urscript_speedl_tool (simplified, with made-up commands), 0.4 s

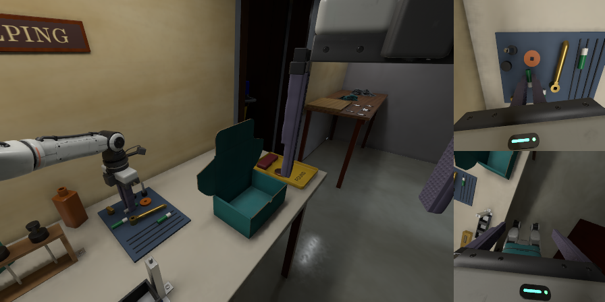R 140 125 177, 0 100 0, 90 0 -43, 128. L -348 493 527, 0 100 0, 84 0 -54, 13. Base. Camera 517, 0 45 89, 100 0 0

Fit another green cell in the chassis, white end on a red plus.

right: speedl(in_tool([0.000, 0.000, 0.000, 0.00, 0.00, 0.00]), a=5)
right: rq_move(0)
left: speedl(in_tool([-0.004, 0.015, -0.091, 0.00, 0.00, 0.12]), a=5)
left: rq_move(237)
set_base([0.000, 0.000, 0.000])
